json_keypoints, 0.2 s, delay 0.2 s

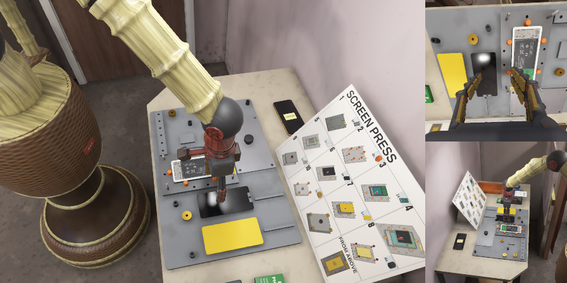R 654 -83 70, -1 1 -100, -42 91 1, 76. Base. Camera 716 -440 779, -12 56 -82, 97 24 2
{"arm": {"points": [654.9, -84.3, 189.8, 674.1, -126.6, 69.2, 633.5, -39.2, 70.6]}, "base": [0.0, 0.0, 0.000]}

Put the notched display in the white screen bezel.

{"arm": {"points": [685.4, -106.6, 175.9, 705.2, -150.2, 55.8, 665.3, -62.4, 56.1]}, "base": [0.1, 0.0, 0.000]}
